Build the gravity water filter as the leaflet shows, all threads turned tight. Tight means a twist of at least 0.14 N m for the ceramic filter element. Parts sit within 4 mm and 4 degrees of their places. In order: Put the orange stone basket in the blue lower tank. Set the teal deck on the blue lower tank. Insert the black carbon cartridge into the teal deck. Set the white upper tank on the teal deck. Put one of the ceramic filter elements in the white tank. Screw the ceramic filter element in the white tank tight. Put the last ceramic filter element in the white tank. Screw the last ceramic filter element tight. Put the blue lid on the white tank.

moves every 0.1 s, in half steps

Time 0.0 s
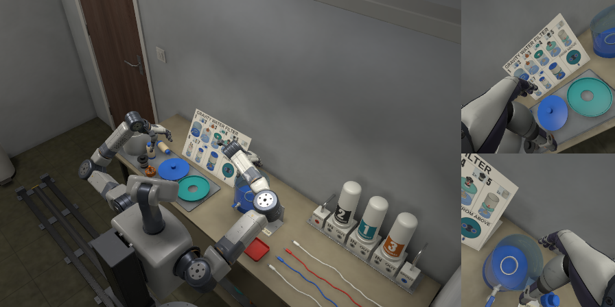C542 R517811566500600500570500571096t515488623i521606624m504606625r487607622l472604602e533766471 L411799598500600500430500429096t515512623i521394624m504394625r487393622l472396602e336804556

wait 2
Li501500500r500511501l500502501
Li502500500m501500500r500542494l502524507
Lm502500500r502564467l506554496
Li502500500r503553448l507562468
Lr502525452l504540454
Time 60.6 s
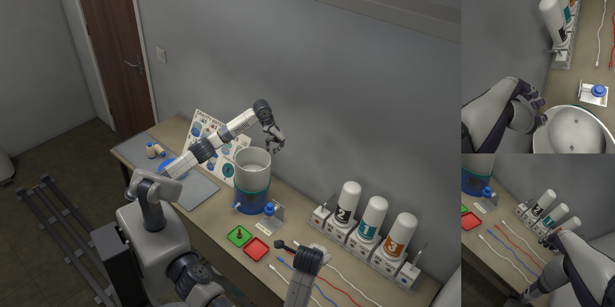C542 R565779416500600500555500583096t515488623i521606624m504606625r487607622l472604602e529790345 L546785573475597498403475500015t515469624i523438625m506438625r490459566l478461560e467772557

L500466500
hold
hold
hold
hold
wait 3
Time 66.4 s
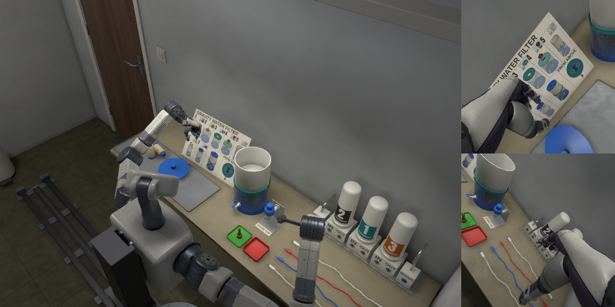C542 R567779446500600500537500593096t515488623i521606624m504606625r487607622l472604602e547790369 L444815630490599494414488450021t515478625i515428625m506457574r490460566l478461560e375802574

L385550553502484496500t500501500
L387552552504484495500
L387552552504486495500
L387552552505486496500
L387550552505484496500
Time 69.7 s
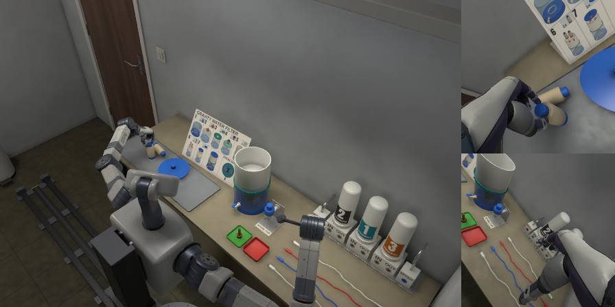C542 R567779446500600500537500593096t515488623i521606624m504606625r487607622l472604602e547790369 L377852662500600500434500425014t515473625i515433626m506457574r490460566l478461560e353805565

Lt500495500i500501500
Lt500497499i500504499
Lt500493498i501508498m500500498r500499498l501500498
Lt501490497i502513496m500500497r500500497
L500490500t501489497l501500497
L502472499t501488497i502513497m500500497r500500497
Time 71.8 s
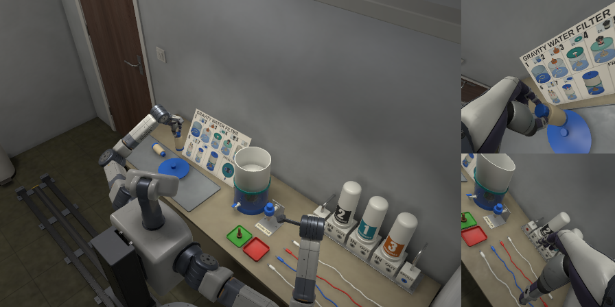C542 R567779446500600500537500593096t515488623i521606624m504606625r487607622l472604602e547790369 L430806630500600501463501407012t515473624i515435625m507455563r490457556l478458551e358800568

L586446448498484501500
L587446447498484501500
L587448447500484500500
L586450448500484500500e585468525
L583448448500484500500e572442522
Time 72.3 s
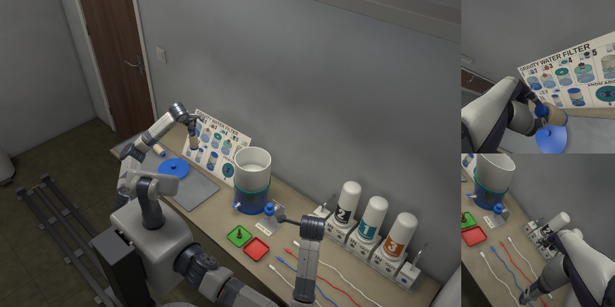C542 R568779446500600500537500593096t515488623i521606624m504606625r487607622l472604602e547790369 L452793616500600501477500403012t515473624i515435625m507455563r490457556l478458551e380797576

L583446448500484500500e569430517
L585448446499484498500e573430512
L587448447497484500500e570414504
Re500500500 L586448448498484501500e566400496
L584446449500484500500e565394488
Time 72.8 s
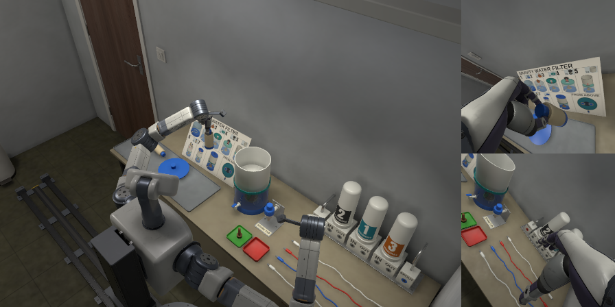C542 R567779446500600500537500593096t515488623i521606624m504606625r487607622l472604602e546789368 L473780603499600500492500400012t515473624i515435625m507455563r490457556l478458551e398777578

L583448448502484499500e568400478
L586448448502484499500e577406469
L587450447500482500500e584410459
L589454446499482498500e588420451
L589458443499482498500e589430443
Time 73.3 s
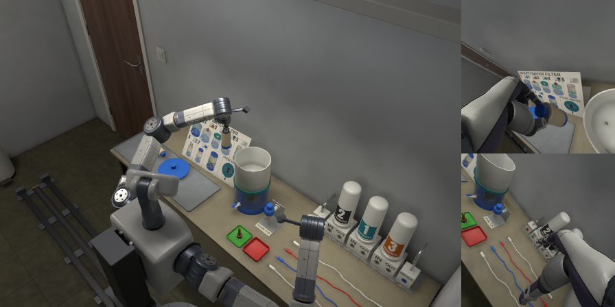C542 R567779446500600500537500593096t515488623i521606624m504606625r487607622l472604602e547790369 L495768590500600500507500400012t515473624i515435625m507455563r490457556l478458551e418753570

L591464442500484500500e596442435
L592472443500484500500e601452427
L595482441500482500500e600460416
L595492441502482499500e601466405
L594500442502482499500e604486398
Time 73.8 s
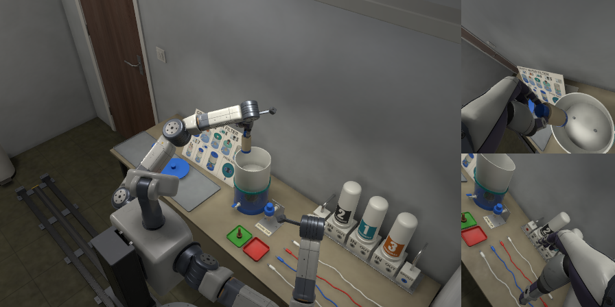C542 R567779446500600500537500593096t515488623i521606624m504606625r487607622l472604602e547790369 L519763575500600500522500403012t515473624i515435625m507455563r490457556l478458551e443741550

L589512446500482500500e605514392
L572522456500486500500e589526408
L545532473500492500500e551526448
L519528492502496499500e517516486
hold
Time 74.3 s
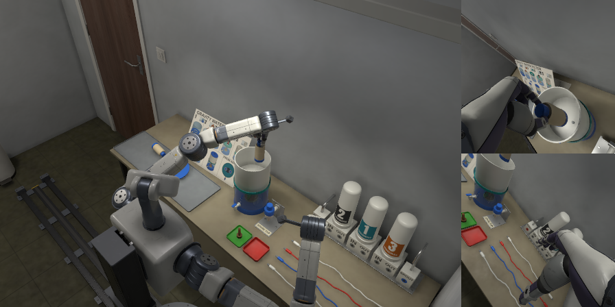C542 R568779446500600500537500593096t515488623i521606624m504606625r487607622l472604602e547790369 L532769567500600500531500405012t515473624i515435625m507455563r490457556l478458551e461746532

hold
hold
hold
hold
L500500500
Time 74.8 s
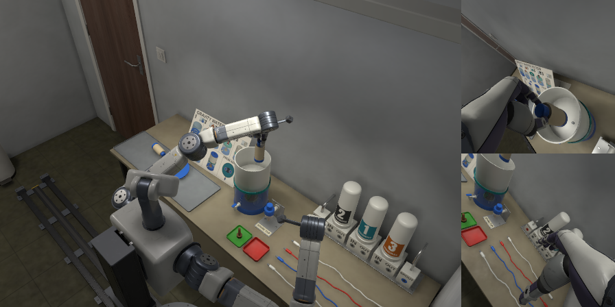C542 R568779446500600500537500593096t515488623i521606624m504606625r487607622l472604602e547790369 L532769567500600500531500405012t515473624i515435625m507455563r490457556l478458551e461746532

L498508501500498500500
L499522498499496498500
L499540498499492498500
L500556500499490498500
L500566500500488500500
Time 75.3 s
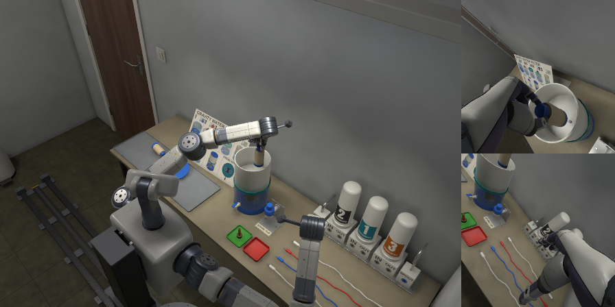C542 R567779446500600500537500593096t515488623i521606624m504606625r487607622l472604602e547790369 L531778567501600500536500407012t515473624i515435625m507455563r490457556l478458551e460749536

L500574500500486500500
L502574499500486500500
L500574500500486500500
L500566500500488500500
L499554498500490500500e503522508
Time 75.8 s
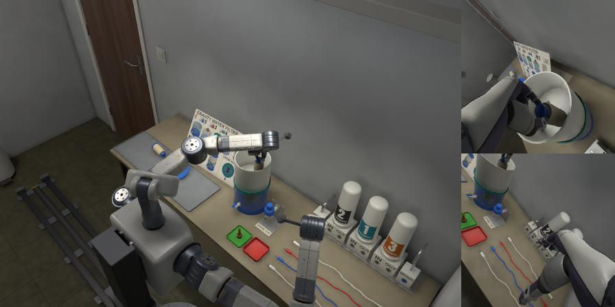C542 R567779446500600500537500593096t515488623i521606624m504606625r487607622l472604602e547790369 L532796567501600500547500412012t515473624i515435625m507455563r490457556l478458551e461758541

L499532498500492500500
L499512498
hold
hold
hold
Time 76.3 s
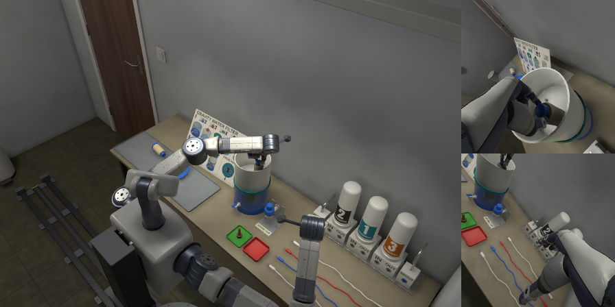C542 R567779446500600500537500593096t515488623i521606624m504606625r487607622l472604602e547790369 L531799567501600500549500413012t515473624i515435625m507455563r490457556l478458551e461760542

L500502500
L500506500
L498510501500500497500
L498512501
L500512500
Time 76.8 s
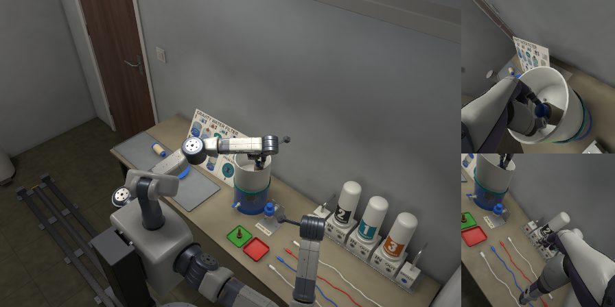C542 R567779446500600500537500593096t515488623i521606624m504606625r487607622l472604602e547790369 L531801567502600500549499413012t515473624i515435625m507455563r490457556l478458551e460760543

L500512500
L500508500
L500504500
hold
hold
L500504500500520500500t502484496i503515496
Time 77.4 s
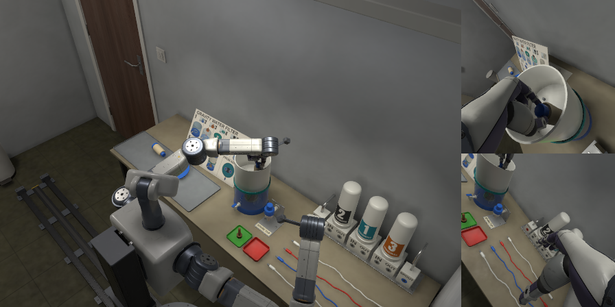C542 R567779446500600500537500593096t515488623i521606624m504606625r487607622l472604602e547790369 L531803567502600500549499413012t515473624i515435625m507455563r490457556l478458551e460761543

L500510500500540500500t502483495
L500512500500566500500i503516495
L501514502498582501500i502516495e434490562
L501514502498594501500e422492566
L500514500498596501500e420500563
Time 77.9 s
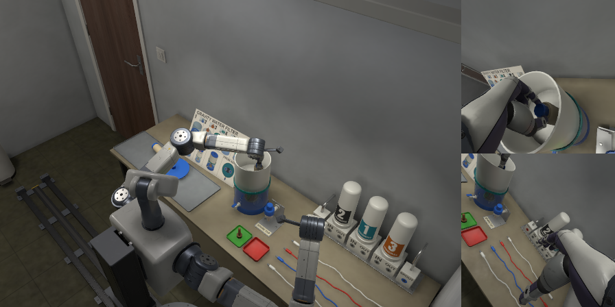C542 R567778446500600500537500593096t515488623i521606624m504606625r487607622l472604602e546789369 L531803567502600500486500401012t516472624i515435625m507455563r490457556l478458551e447759556

L500514500498596501500e423512558
L502514499498596501500e429520552
L502514499498596501500e434526545
L500514500498596501500
L499514498498596501500
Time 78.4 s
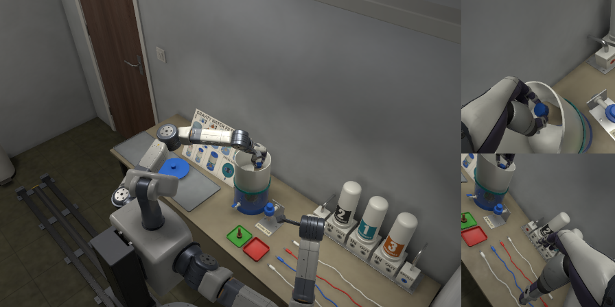C542 R567778446500600500537500593096t515488623i521606624m504606625r487607622l472604602e547790369 L531803567501600499418500443011t516471624i515434625m507455563r490457556l478458551e430763568

L500514497500596500500
L500514497498596501500
L499512498498596501500
L500514500498596501500
L499512498498598501500e539534486
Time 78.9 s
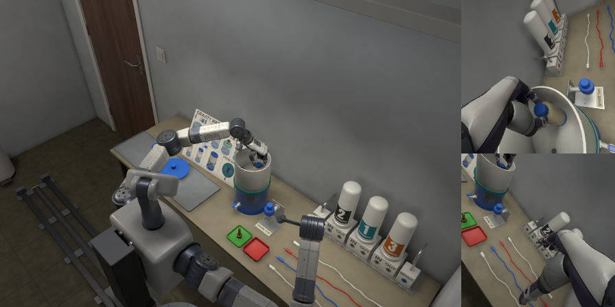C542 R567779446500600500537500593096t515488623i521606624m504606625r487607622l472604602e547790369 L531803567500600499402500521011t515471624i515434625m507455563r490457556l478458551e429773571

L499512498498598501500e557522473
L499510498498594501500t500489497i502513496
L499508498498578501500t501496499i501505499
L499506498498560501500t500501500i500499500
L499506498500534500500t501503500i500497500
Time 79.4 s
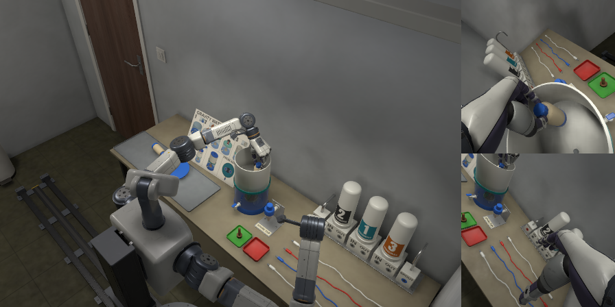C542 R568779446500600500537500593096t515488623i521606624m504606625r487607622l472604602e546789369 L531803567499600499436500577014t515473624i515432626m507455563r490457556l478458551e444775562

L499504498501510502500t501503500i500497500
L497494500501482502500
L498484501500458500500t500501500i500498500
L498480501500428500500t500501500m500501502r500501502l500501501e431492545
L500482500500406500500m500501506r500502504l500502504e420480543
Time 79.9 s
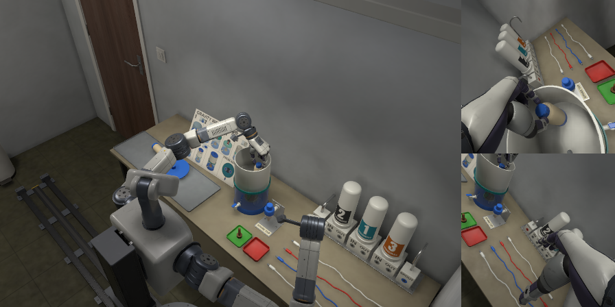C542 R567779446500600500537500593096t515488623i521606624m504606625r487607622l472604602e546789369 L531801567498600499414499551017t515475624i515430625m507456564r490458557l478458551e438775566

L499488498500398500500t499501500r500503505l501503504e423470533
L499496498500398497500m500500506r500501506l501502505e444464521
L500500497499398498500t500501500m500500506l501500503
L502500499499398498500r500500504l500500503
L502500499500396500500l500500503
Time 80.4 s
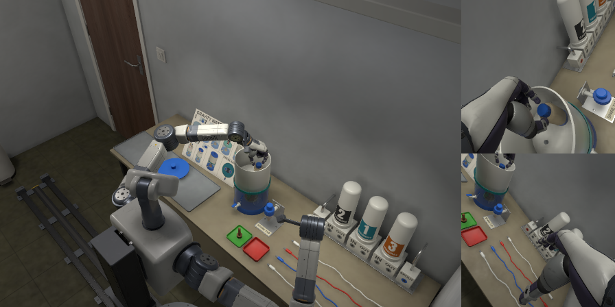C542 R567779446500600500537500593096t515488623i521606624m504606625r487607622l472604602e547790369 L531800567500600499406500465018t515476624i515429625m507457573r490459564l478461557e426765571

L502500499500396500500m499500502r500500502l500500502e536452471
L502500499500394500500r500500502l501500502
L502500499501392502500t500501501e570462450
L502502499501392502500
L502504499501392502500
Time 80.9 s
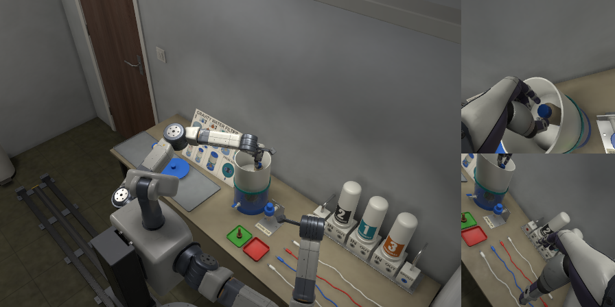C542 R567779446500600500537500593096t515488623i521606624m504606625r487607622l472604602e547790369 L531800567501600500472500404019t515477625i515429625m506457574r490460566l479461560e439756561

L502508499501392502500e589500428
L502512499500394503500t500495500i500504500e589510421
L500512497498408501500t500494500i500505500
L498512497498432501500t500494500i500505500
L499510498498460501500t500500499i500505500
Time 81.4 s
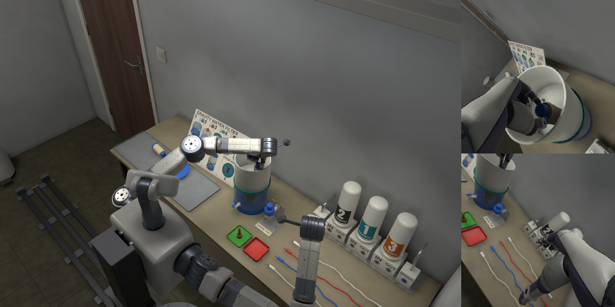C542 R568779446500600500537500593096t515488623i521606624m504606625r487607622l472604602e547790369 L531802566501600500545500411013t515473625i515433626m506457574r490460566l479461560e459759544

Lt500498499i500502499
L498502501t501491498i501508498m500500499r500500498l500500499
L500502500501500502500t502484496i502512496m500500497r500500497l500500497
Lt502482495i502514496l501500497
Lm500500497r500500497
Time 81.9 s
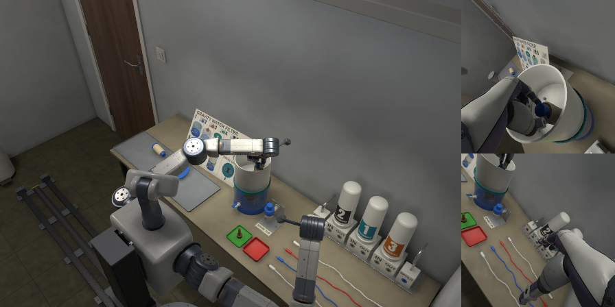C542 R567779446500600500537500593096t515488623i521606624m504606625r487607622l472604602e547790369 L531803566500600500549501413011t515472624i516435625m506457571r490460564l479461557e461760542

L498502501500508500500i502514496m500500497r500500497l501499497
L498506501499528498500m500500497
L500510503499552498500m500500497r500500497
L500514503500578500500t501485496m500500497r500500497l500500498e435486564
L500514503500596500500e424486569
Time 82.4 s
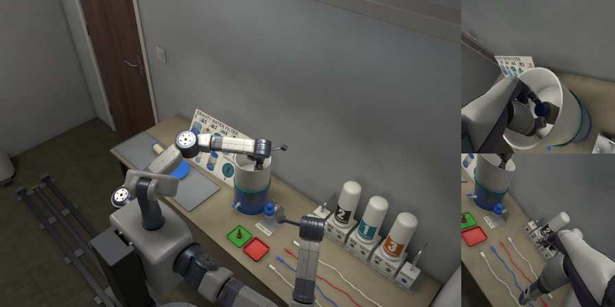C542 R567778446500600500537500593096t515488623i521606624m504606625r487607622l472604602e547789369 L531803566500600501510501401011t516471624i516434625m506457567r490460559l479460554e453758550

L500514503498608501500m500500497r500499497l500500498e412494573
L501514502498610501500e413508568
L501514502498608501500e416520561
L501514502498606501500m500499498r499499499l500499499e427532553
L500514500498608501500e435542547
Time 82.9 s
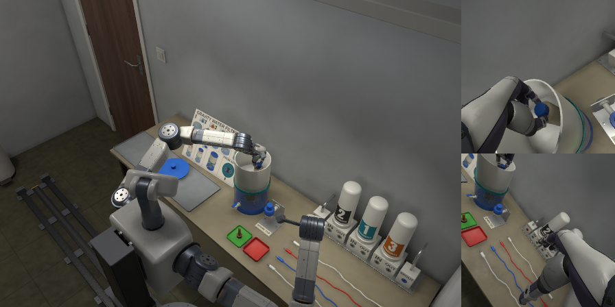C542 R567778446500600500537500593096t515488623i521606624m504606625r487607622l472604602e547790369 L531803567500600500427500432011t515471624i516434625m506456564r490458557l479459552e433759566

L500514500498608501500e450546536
L500514500500604500500m500499499r500499499l500499499e467546526
L500514500500600500500
L502514499498600501500
L502514499498600501500
